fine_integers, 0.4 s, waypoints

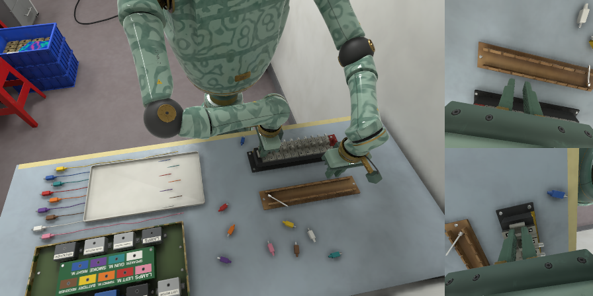R 364 -26 62, 1 -1 -100, -96 26 -1, 11. L 539 117 88, 0 0 -100, -26 -96 0, 17. Base. Camera 699 -335 769, -48 23 -84, 43 90 0
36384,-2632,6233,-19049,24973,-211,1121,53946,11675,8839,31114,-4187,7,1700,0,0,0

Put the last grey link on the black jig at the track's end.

36406,-2622,6221,-19041,24965,-224,4027,53940,11680,8828,31117,-4196,12,1700,7,1,0
